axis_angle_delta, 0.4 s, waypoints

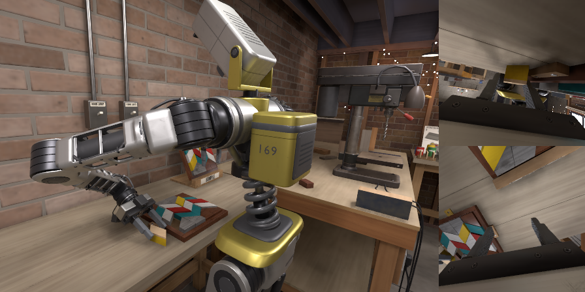R 364 -232 151, 0 0 -100, -14 -99 0, 80. L 250 161 31, -82 -17 -54, 20 -98 1, 49. Base. Camera -288 552 439, 60 -77 -20, -78 -62 4

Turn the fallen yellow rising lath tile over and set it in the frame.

right position: 0.0 0.0 0.0
left position: -0.2 0.0 -0.2; rotation: 0.87 0.48 0.13 0.3; gripper: 2.6
